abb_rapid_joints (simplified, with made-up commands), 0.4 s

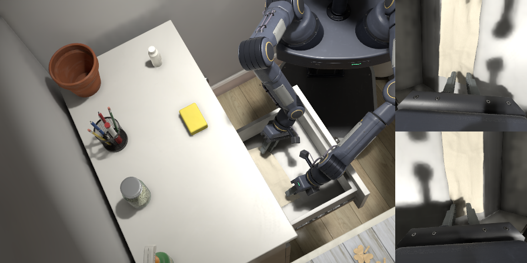R joints 5 58 3 115 62 -50 73, 479 -266 765, 40 -42 -81, 41 -71 57, 24. L joints -5 96 46 40 130 -42 -122, 643 -173 766, 16 -56 -81, -41 71 -57, 24. Torso joints 522. Camera 1191 -208 2643, -38 -16 -91, -6 99 -14
T_ROB_R: MoveAbsJ [5.1,57.6,2.8,114.7,61.7,-49.8,73.5], v10, fine, tool0;
T_ROB_R: g_MoveTo 24.1;
T_ROB_L: MoveAbsJ [-4.7,96.4,46.4,40.1,130.3,-41.8,-121.5], v10, fine, tool0;
T_ROB_L: g_MoveTo 23.8;
Set_torso [522.2];

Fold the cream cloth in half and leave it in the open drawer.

T_ROB_R: MoveAbsJ [5.6,57.6,2.5,114.2,61.3,-49.2,73.1], v10, fine, tool0;
T_ROB_L: MoveAbsJ [-5.9,97.7,47.1,37.2,130.6,-42.7,-122.6], v30, fine, tool0;
